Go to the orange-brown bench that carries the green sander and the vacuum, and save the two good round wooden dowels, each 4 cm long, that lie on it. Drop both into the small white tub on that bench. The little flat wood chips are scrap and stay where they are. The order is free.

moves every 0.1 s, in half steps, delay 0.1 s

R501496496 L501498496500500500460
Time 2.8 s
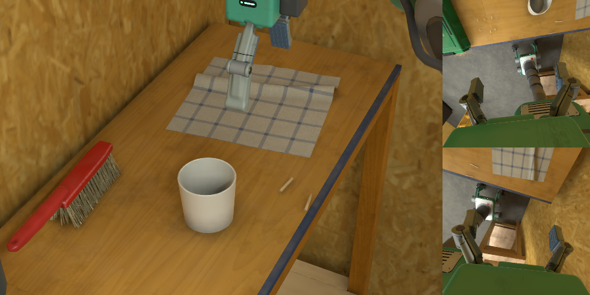C539 R557628526500600500539500592116e641580540 L509616422500600500539500592116e546556345

L506510505500500500460
L512528519500498500460
L519552539
L526572552500498500500
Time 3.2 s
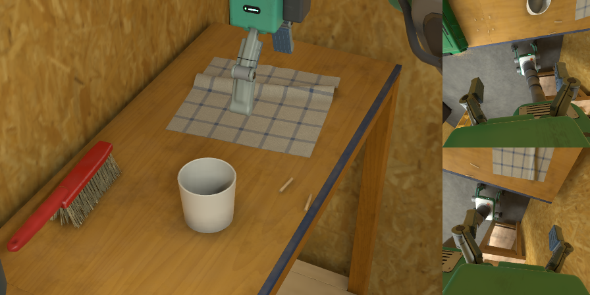C539 R557628526500600500539500592116e641580540 L511622426500600500538500592099e546557349

L529584561500498500460
L530586562501498501480
L530586562503498500500e485532567
R503496497 L530584562503498500500e484538569
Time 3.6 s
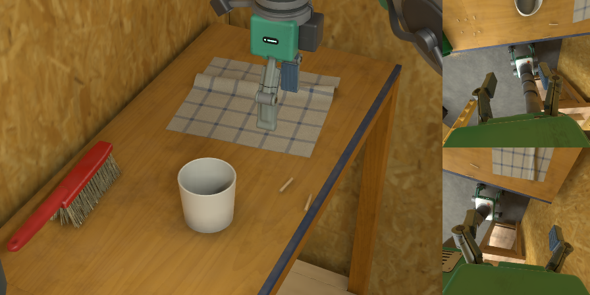C539 R557628527500600500539500592116e641580540 L517640440500600499537501593075e545561363

L529584561
L529586561501498501500
L530586562
L530584562501498501500
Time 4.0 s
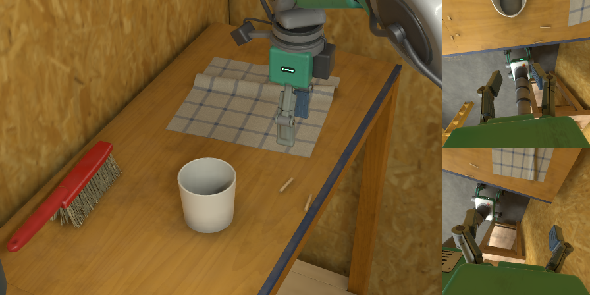C539 R557628527500600500539500592116e641580540 L522656451500600499536501593057e544567374

L529584561e491562573
L529586561501498499500e475578564
L527590554501496499500e462590552
L522596544e459596543
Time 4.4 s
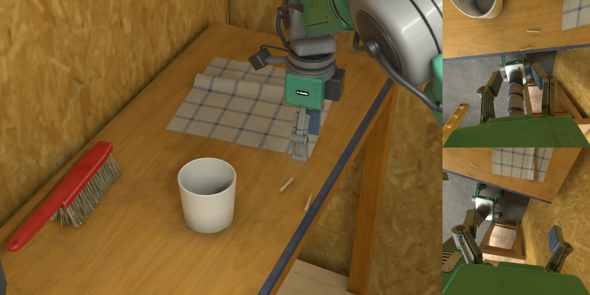C539 R557628527500600500539500592116e641580540 L529677466501600499534501594056e541584391

L516592530e459594533
L511582518501498501500e463586523
L505564507e471568512
L501542499e481546507
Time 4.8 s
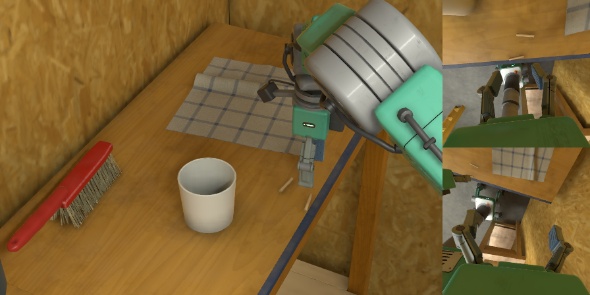C539 R557628527500600500539500592116e641579539 L531695471500600499533501594057e534600396

L501522496503498500500e489528503
Le496514504
hold
hold
